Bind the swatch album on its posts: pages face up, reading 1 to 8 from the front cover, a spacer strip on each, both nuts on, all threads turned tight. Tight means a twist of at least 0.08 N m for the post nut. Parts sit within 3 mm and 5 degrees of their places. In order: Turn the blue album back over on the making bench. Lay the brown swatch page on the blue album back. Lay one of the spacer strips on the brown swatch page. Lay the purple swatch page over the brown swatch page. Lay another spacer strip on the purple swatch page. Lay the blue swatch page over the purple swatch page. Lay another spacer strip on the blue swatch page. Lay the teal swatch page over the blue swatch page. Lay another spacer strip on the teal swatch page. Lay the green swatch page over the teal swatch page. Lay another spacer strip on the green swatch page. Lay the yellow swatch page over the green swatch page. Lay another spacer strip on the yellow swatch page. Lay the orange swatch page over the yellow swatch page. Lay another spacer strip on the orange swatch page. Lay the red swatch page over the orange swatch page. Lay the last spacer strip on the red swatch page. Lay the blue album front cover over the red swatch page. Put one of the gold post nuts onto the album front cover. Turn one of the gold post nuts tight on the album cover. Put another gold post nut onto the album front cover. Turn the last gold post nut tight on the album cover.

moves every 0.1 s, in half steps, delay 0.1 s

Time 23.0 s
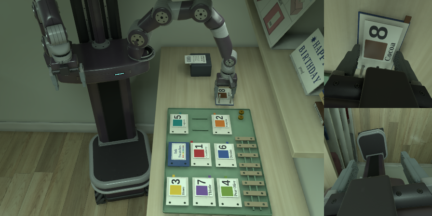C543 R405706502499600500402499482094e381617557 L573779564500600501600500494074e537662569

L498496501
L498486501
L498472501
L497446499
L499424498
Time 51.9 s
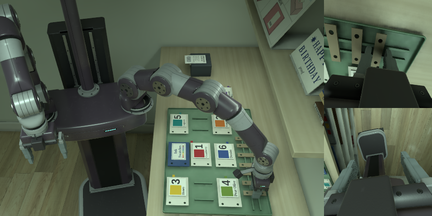C543 R405706414499600500402499481094e380617468 L583777422500600500495500400028e534679452

L498498501
hold
hold
L498498501500500500488
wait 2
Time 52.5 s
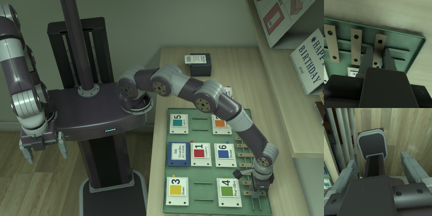C543 R405706414499600500402499481094e380617468 L583777422500600500495500400019e534680452

hold
L497490502
L497478502
L498456513
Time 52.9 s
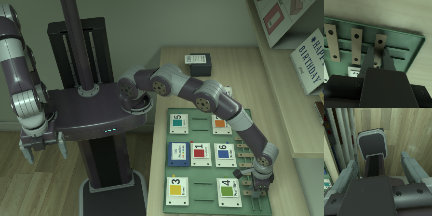C543 R405706414499600500402499481094e380617468 L583776422500600500495500400019e533678452

L498430529
L496428558
L492452592
L491476618
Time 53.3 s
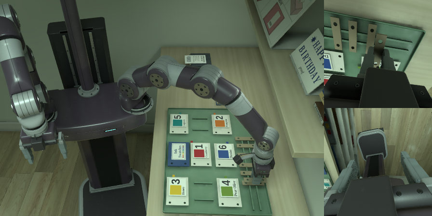C543 R405706414499600500402499481094e380616469 L582764431501600499495499400019e532667456

L492490631
L493496633
L491498634
Re498500501 L491500634e508474571
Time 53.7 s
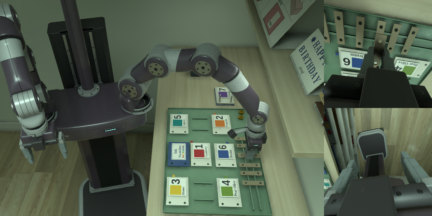C543 R405706414499600500402499481094e380617468 L581762463501600499495499400019e532656475

L492500636
L491498634
L490498637
L490500637
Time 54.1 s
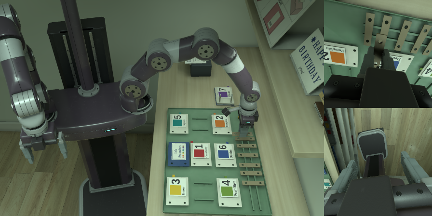C543 R405706414499600500402499481094e380617468 L579762492501600499495499400019e533652492

L494498635
L494498635
L494500635
L493500626
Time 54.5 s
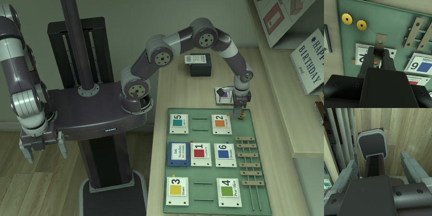C543 R405706414499600500402499481094e380617468 L577762521500600500495500400019e532653509

L493498612
L493500585
L496498550
L498498522
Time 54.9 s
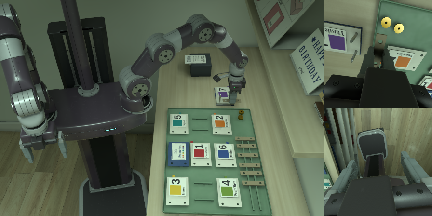C543 R405706414499600500402499481094e380617468 L576762540500600500495500400019e530656519

hold
hold
hold
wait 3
L499498498
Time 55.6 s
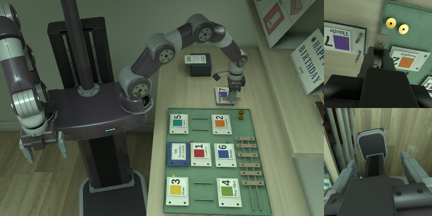C543 R405706414499600500402499481094e380617468 L576762541500600501495501400019e530656519

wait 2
L494500513
L488502528
L486502540
L485502546500498500500
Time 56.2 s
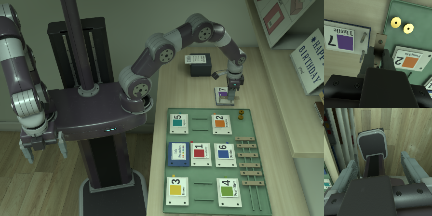C543 R405706414499600500402499481094e380617468 L575763546500600500495501400019e530657523

L487502537
L491502528
L494502517
L497502506
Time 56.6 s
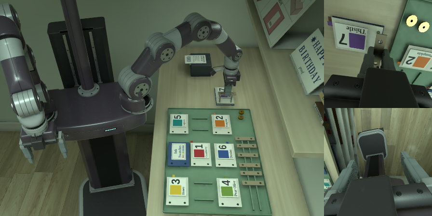C543 R405706414499600500402499481094e380617468 L572764553500600500496500400019e529659526

L498504501
L497508499
L497514499
L497518499
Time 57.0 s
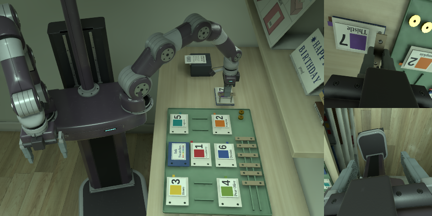C543 R405706414499600500402499481094e380617468 L572766553500600501496501400019e529660527

L499528498
L499536498
L499540498
L499538498
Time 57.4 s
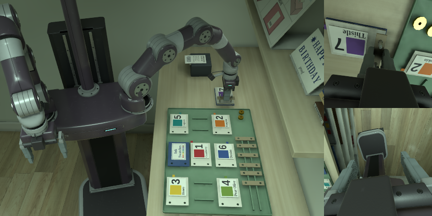C543 R405706414499600500402499481094e380617468 L572774553500600500496500400019e531666528

L500524500
L497512499
hold
L497500499
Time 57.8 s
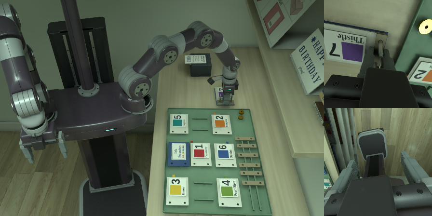C543 R405706414499600500402499481094e380617468 L572778553500600501496501400019e532668529

hold
hold
L499500498500500500510
L499500498500500500509
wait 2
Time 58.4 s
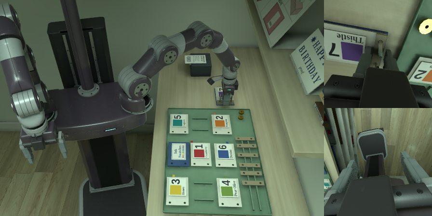C543 R405706414499600500402499481094e380617468 L572778553500600501496501400028e532669529

L497490499
L497480499
L499458498
L499430498
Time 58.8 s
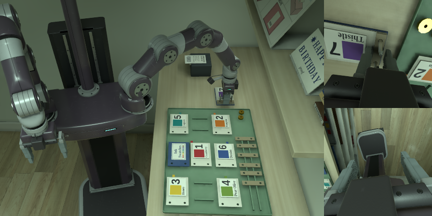C543 R405706414499600500402499481094e380617468 L572775553500600501496501400028e531665528

L497426490500494500500
L493446472498486501500
L491468443498472501500
L486486411500454500500
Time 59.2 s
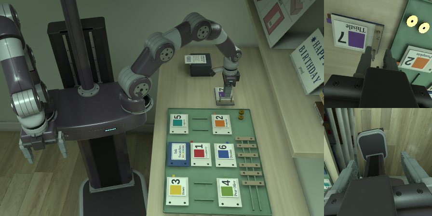C543 R405706414499600500402499481094e380617468 L572763551501600500501500400028e528657525

L483496390500442500500
L481498377500436500500
L480498371499432503500
L480498371498432501500
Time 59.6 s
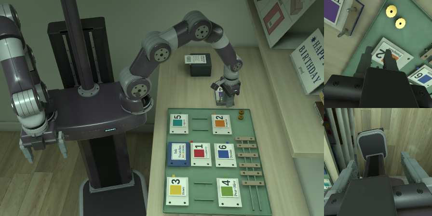C543 R405706414499600500402499481094e380617468 L569761524501600501547501412028e527649508

L481500373498434501500
L480502371498432501500
L481508373500432500500
L480516371499432498500
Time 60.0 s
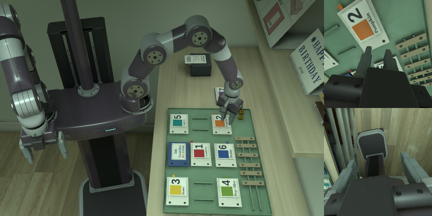C543 R405706414499600500402499481094e380617468 L566761500500600501580501441028e526646496

L480524380497438499500
L483526394497444499500
L488522422497458499500
L493514456497476499500
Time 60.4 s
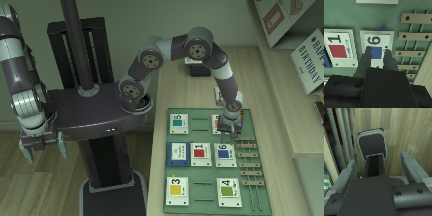C543 R405706414499600500402499481094e380617468 L562767472500600501599500488028e527650478

L495506480
L497502495
L497500499500500500500
hold
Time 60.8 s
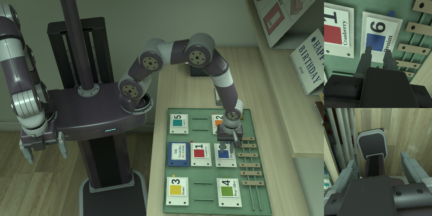C543 R405706414499600500402499481094e380617468 L561768468500600500600500495028e527651476

hold
hold
L498506501500500500540
L497516502500500500540
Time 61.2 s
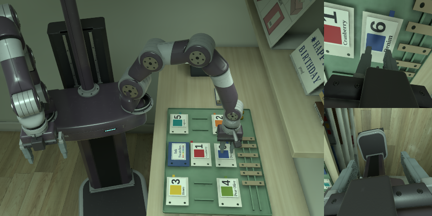C543 R405706414499600500402499481094e380617468 L561769468500600500600500495049e527651476

L498522501500500500525
L499524503
L498522501
L498520501
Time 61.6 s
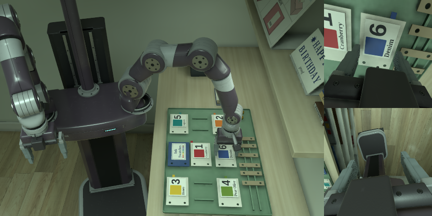C543 R405706414499600500402499481094e380617468 L561775468500600500600500495074e530655476

L498514501
L498508501
hold
hold
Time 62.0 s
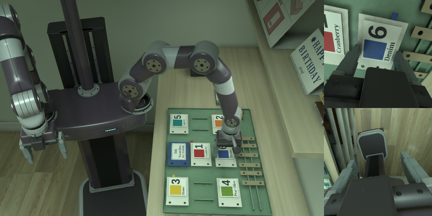C543 R405706414499600500402499481094e380617468 L561777468500600500600500495074e531657475

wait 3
L497500502
hold
L498498501
hold
hold
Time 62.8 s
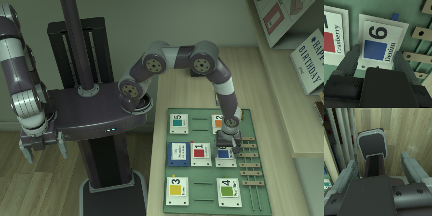C543 R405706414499600500402499481094e380617468 L561777468500600500600500495074e531657475

L498498501499500498489
hold
hold
hold
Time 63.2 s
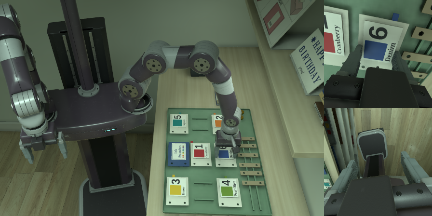C543 R405706414499600500402499481094e380617468 L561777468500600500600500495065e531657475

L498492501
L498480501500500500497
L500458509
L501430522
L507422549
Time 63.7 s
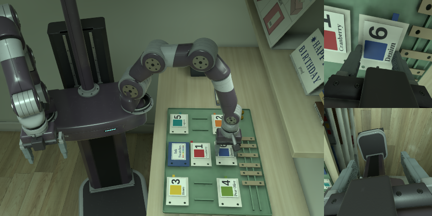C543 R405706414499600500402499481094e380617468 L561771469501600500600499495065e527650478

L513436580
L518460607
L521482622
L521494626
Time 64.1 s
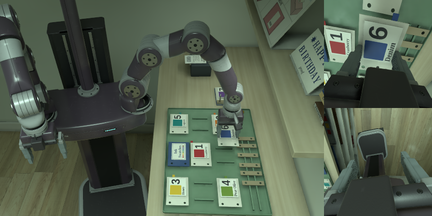C543 R405706414499600500402499481094e380617468 L564760485501600500600499495065e524645488

L521500626
L521500626
L522498628
L520500629
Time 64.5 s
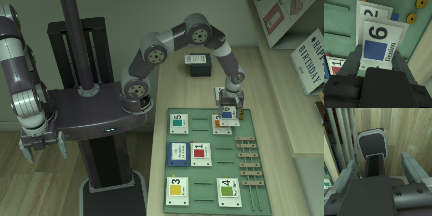C543 R405706414499600500402499481094e380617468 L569759516500600499600500495065e527648507

L521500631
L522500628
L523500625
L519500618
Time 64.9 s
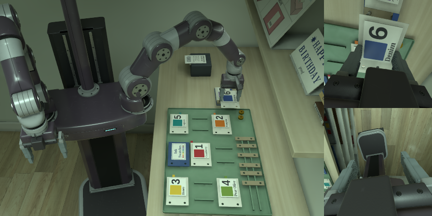C543 R405706414499600500402500481094e380617468 L574759544500600500600500495065e529656523

L517500603502498499500
L513504575
L507512544
L502514520
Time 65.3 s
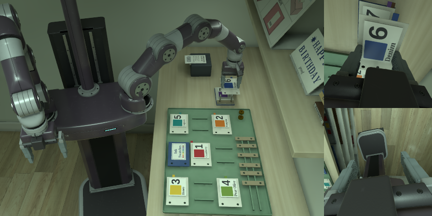C543 R405706414499600500402499481094e380617468 L577760564500600500600500496065e530664532

hold
hold
hold
hold
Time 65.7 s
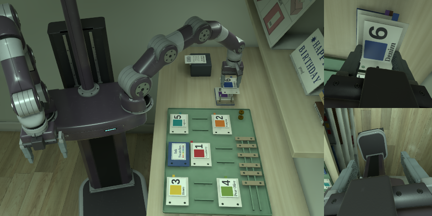C543 R405706414499600500402499481094e380617468 L577762565500600500600500496065e530665532

hold
L501498497
hold
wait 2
L488500500
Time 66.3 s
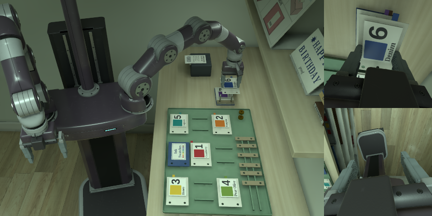C543 R405706414499600500402499481094e380617468 L578762565500600500600500496065e530665532

L479502500
L477502499
L479502500
L486504499499498503500
